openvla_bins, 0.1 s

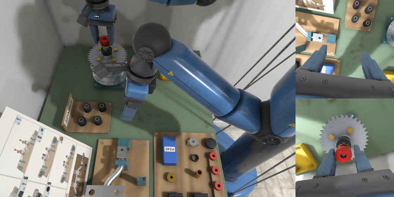R -153 -207 708, -4 56 83, -99 -14 5, 42. L -55 11 569, -28 53 80, 2 -83 56, 80. Base. Camera 676, 4 -56 -83

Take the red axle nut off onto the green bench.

128 128 128 126 153 165 115 128 128 128 128 128 128 217 128 128 128
